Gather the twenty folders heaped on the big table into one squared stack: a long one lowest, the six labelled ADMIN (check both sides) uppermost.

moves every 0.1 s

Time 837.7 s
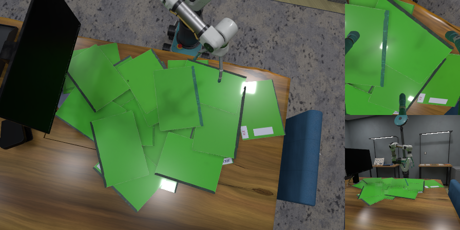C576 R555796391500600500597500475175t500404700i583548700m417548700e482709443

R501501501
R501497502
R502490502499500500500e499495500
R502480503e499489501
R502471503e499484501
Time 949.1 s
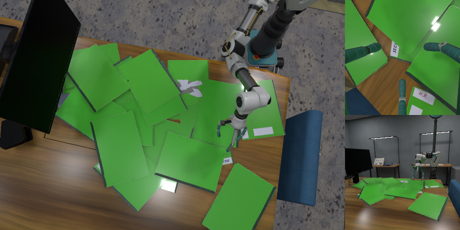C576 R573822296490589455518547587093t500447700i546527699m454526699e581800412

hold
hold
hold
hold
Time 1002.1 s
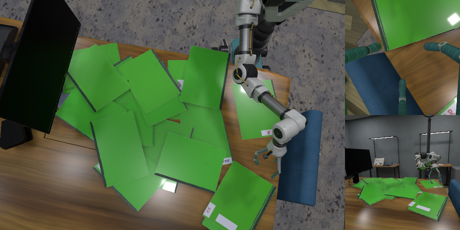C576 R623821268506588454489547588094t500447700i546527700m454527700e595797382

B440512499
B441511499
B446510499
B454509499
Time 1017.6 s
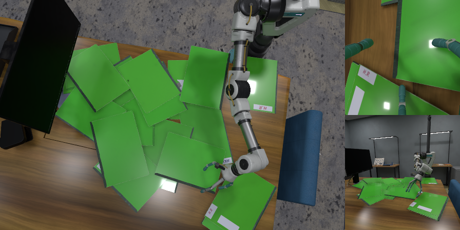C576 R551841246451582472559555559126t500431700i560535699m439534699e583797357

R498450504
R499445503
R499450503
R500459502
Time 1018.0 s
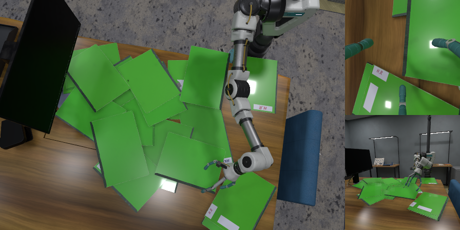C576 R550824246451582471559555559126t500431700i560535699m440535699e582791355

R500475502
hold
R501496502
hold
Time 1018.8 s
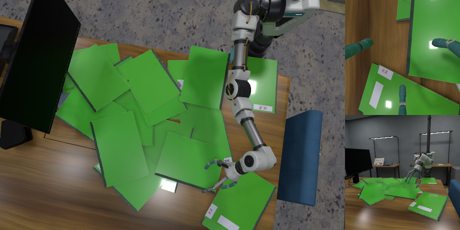C576 R550817247451582471559556559126t500431700i560535699m440535699e582788354

R512497522486506514500t500508500i493495500m508495500
R518497533480509519500t500511500i490494500m511493500
R520496538476510522500t500511500i489494500m511493500
R519496536476509521500t500511500i489494500m511494500
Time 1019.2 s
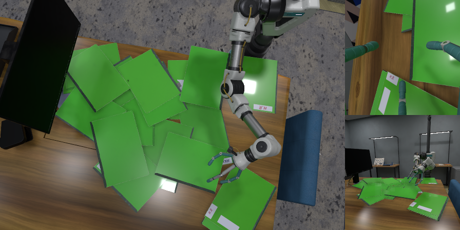C576 R553815256432562460549579538100t500443700i549528699m452527699e579806362

R517497531479507518500t500512500i489494500m511494500
R512498520486504512500t500512500i489494500m511494500
Rt500512500i490494500m509495500
Rt500504500i494497500
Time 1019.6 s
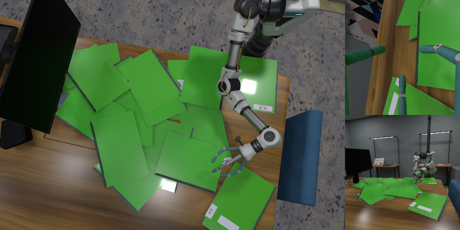C576 R556813262423545455539589522070t500458700i536521699m464521699e577817370

R501500502t500516497i481489496m520489496
Rt500502500i499499500m501499500
Rt500514497i485491497m514492497
Rt500494501i508505502m491505502 B499500501
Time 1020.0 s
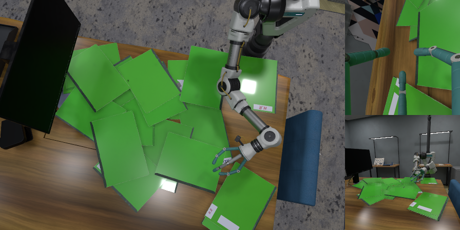C576 R556813262423545455539589522046t500469698i524514698m476514697e577817370

B495499504
Rt500492502i510506502 B489499507
B483498511
B477497516
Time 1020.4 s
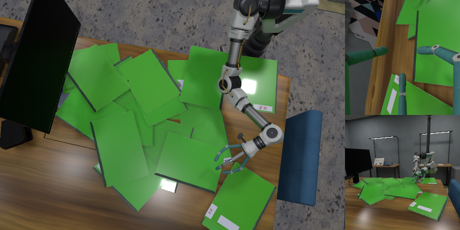C576 R561813266424545453539589523064t500461700i533520699m467519699e579817373

B472495520
B467495523
B461494526
B456493530
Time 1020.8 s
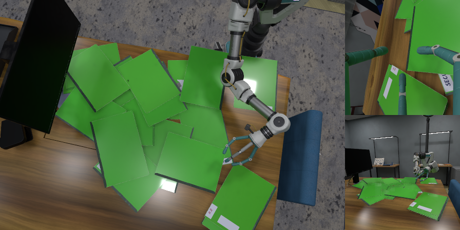C576 R573813276428545448537589526064t500461700i533520699m467519699e583817383

B452492533
B449491536
B445491538
B441490541
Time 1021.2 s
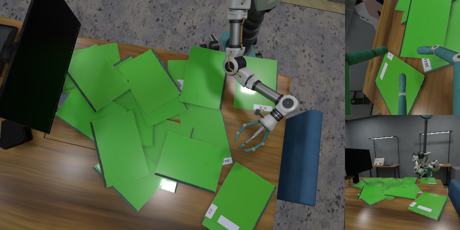C576 R590813292434545440534589530064t500461700i533520699m467519699e587817400

B438489543
B435489545
B433489546
B431488547
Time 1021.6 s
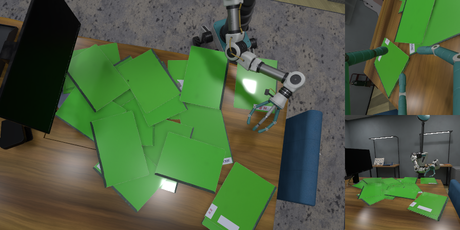C576 R608813316443545431529589534064t500461700i533520699m467519699e590817421

B430487549
B429487550
B428487549
B428487549
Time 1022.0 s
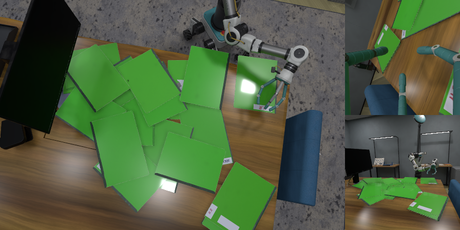C576 R623813344454545423523589538064t500461700i533520699m467519699e589817445

B429487549
B430488549
B432488548
B434488546
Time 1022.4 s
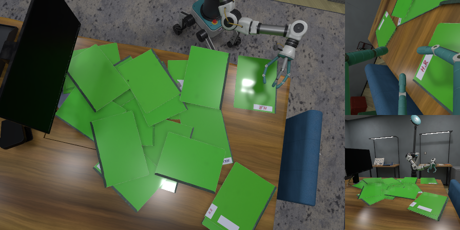C576 R634813374466545417517589542064t500461700i533520699m467519699e586817469

B436489544
B438490543
B441490541
B445490538
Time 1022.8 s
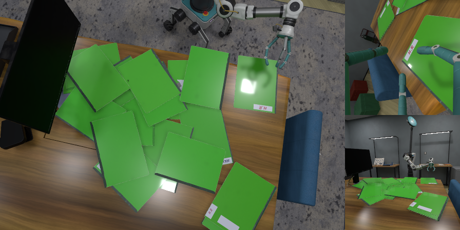C576 R640813400477545414512589543064t500461700i533520699m467519699e580817489

B449491535
B453492532
B458494529
B463494526
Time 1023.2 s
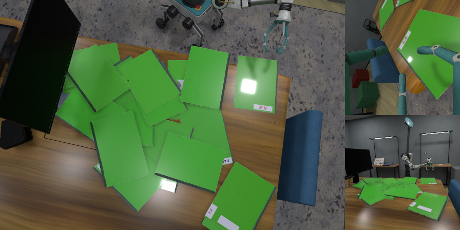C576 R642813420486545412508589544064t500461700i533520700m467519699e573817504

B467495523
B473496519
B479497515
B484498511
